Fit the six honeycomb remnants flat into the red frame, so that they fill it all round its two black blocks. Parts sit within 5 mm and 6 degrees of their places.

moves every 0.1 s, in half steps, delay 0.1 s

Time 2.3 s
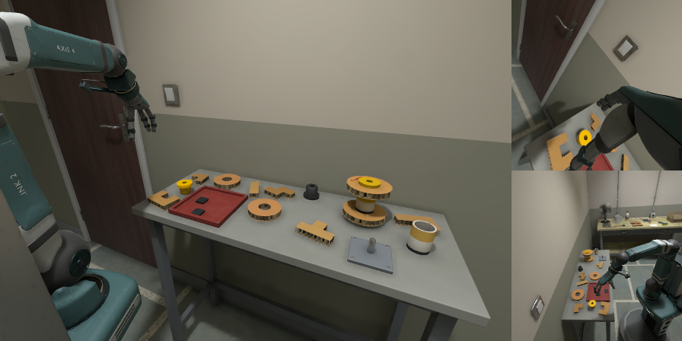C522 R408545441499600500507500600096t515488623i521606624m504606625e406496323

hold
R500496500
R500488500e500488500
R500476500e500474500
R500466500e500462500
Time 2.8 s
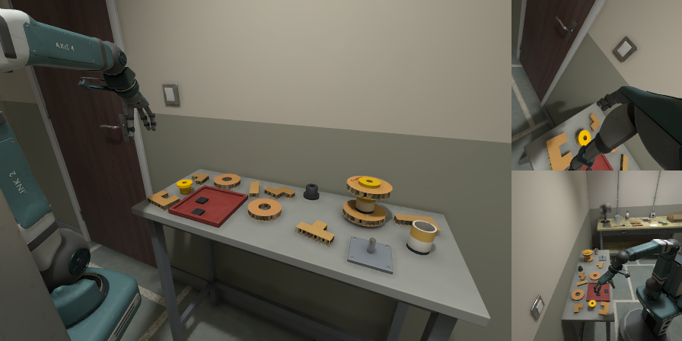C522 R408543441499600500507500600096t515488623i521606624m504606625e406496323

R500456500e500458500
R500448500e500458500
R500448500e500458500
R500456500e500458500
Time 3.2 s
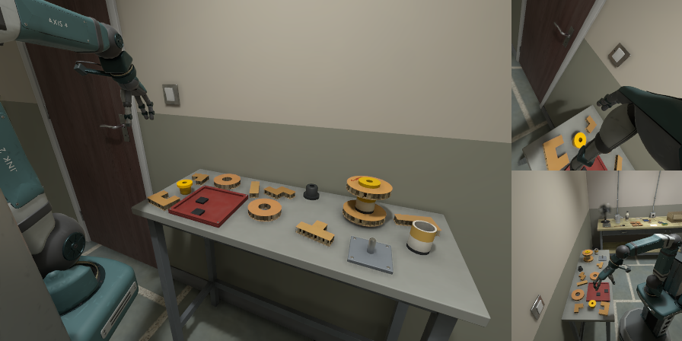C522 R408533441499600500507500600096t515488623i521606624m504606625e406487323

R500460500e500458500
R500458500e500458500
R500458500e500458500
R500460500e500458500
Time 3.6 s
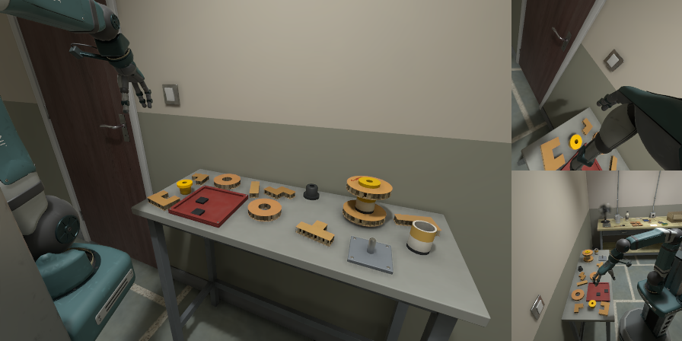C522 R408524441499600500507500600096t515488623i521606624m504606625e406478323

R500460500e500458500
R500460500e500458500
R500460500e500458500
R500458500e500458500
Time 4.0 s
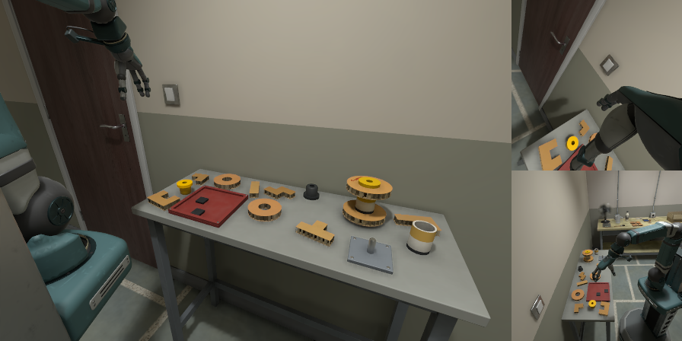C522 R408515441499600500507500600096t515488623i521606624m504606625e406469323

R500456500e500458500
R500460500e500458500
R500460500e500458500
R502460501e500458500
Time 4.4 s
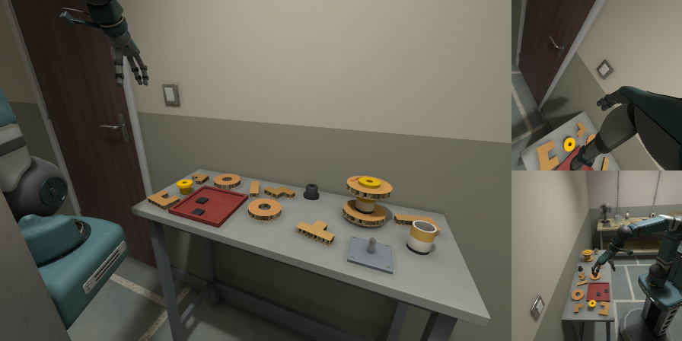C522 R408506441499600500507500600096t515488623i521606624m504606625e406460323

R502466501e500458500
R500478500e500466500
R500490500e500482500
R500496500
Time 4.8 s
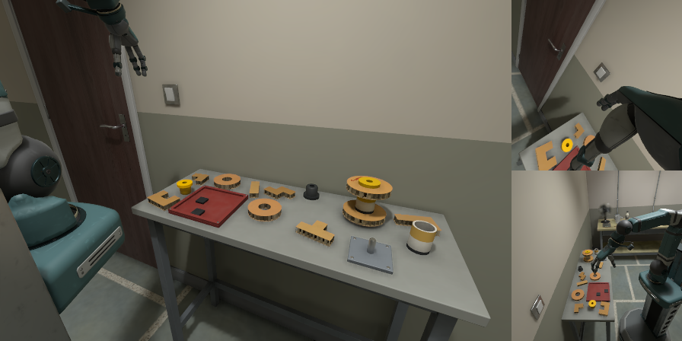C522 R408500441499600500507500600096t515488623i521606624m504606625e406451324

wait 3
B500500499
B500500495
B500500488
B500500481
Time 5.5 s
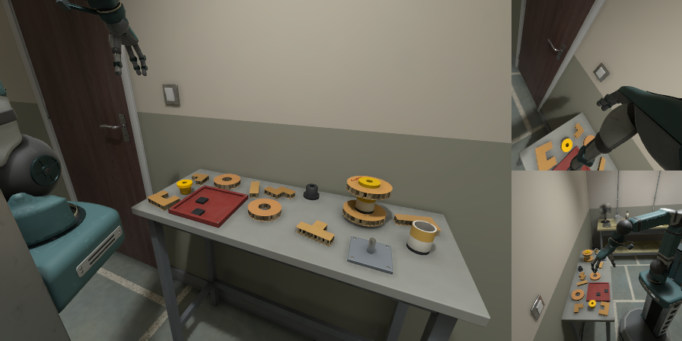C522 R408500441499600500507500600096t515488623i521606624m504606625e406451323

B500500474
B500500467
B500500460
R503500499 B500500455
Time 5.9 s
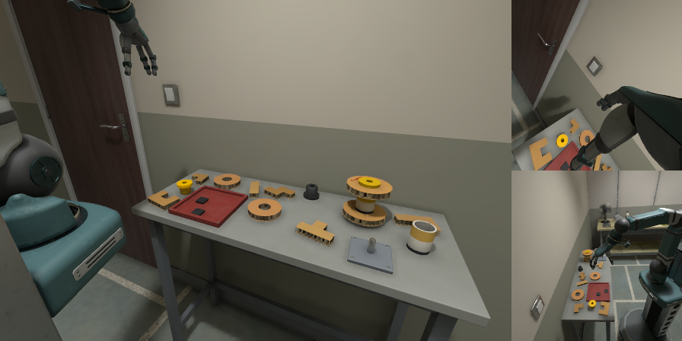C522 R417500440499600500514500599096t515488623i521606624m504606625e406451323

B500500449
B500500444
B500500438
B500500434
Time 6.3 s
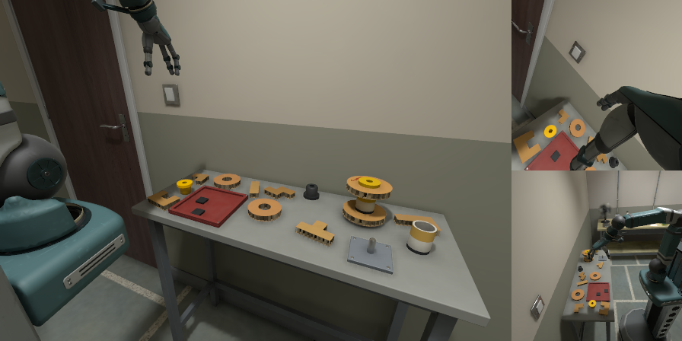C522 R435500437499600500529500596096t515488623i521606624m504606625e406451323

B500500429
B500500426
B500500423
B500500420
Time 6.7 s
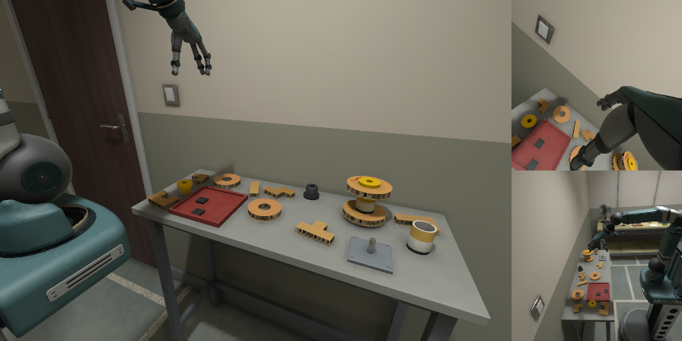C522 R458500428499600500549500587096t515488623i521606624m504606625e406451323

R503498499 B500500418
B500500416
B500500415
B500500415
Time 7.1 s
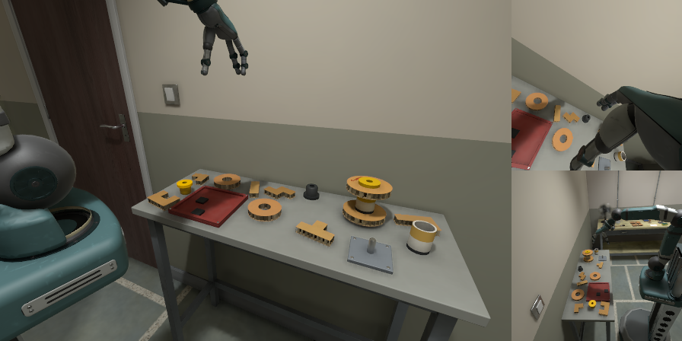C522 R483499412499600500568500573096t515488623i521606624m504606625e406451323

B500500415
B500500415
B500500417
B500500419
